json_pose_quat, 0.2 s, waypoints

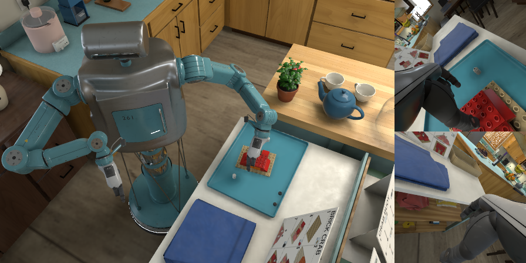R 352 -122 983, 0 0 -100, 99 16 0, 54, tips 15 0 124, 16 95 125, 6 43 74. L 280 442 881, 0 0 -100, -83 56 0, 49, tips 16 -3 125, 15 -91 125, 6 -44 74. Base. Camera 1050 115 2130, -62 8 -78, 19 98 -6
{"right": {"position": [0.352, -0.122, 0.983], "rotation": [0.000, 0.649, 0.761, 0.002], "gripper": 0.054, "thumb": [0.015, 0.000, 0.124], "index": [0.016, 0.095, 0.125], "middle": [0.006, 0.043, 0.074]}, "left": {"position": [0.280, 0.442, 0.881], "rotation": [0.000, -0.470, 0.883, -0.001], "gripper": 0.049, "thumb": [0.016, -0.003, 0.125], "index": [0.015, -0.091, 0.125], "middle": [0.006, -0.044, 0.074]}, "base": [0.000, 0.000, 0.000]}

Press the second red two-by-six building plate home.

{"right": {"gripper": 0.055, "thumb": [0.015, -0.001, 0.124]}, "left": {"position": [0.276, 0.436, 0.874], "rotation": [0.000, -0.469, 0.883, -0.002], "thumb": [0.015, -0.003, 0.125]}}
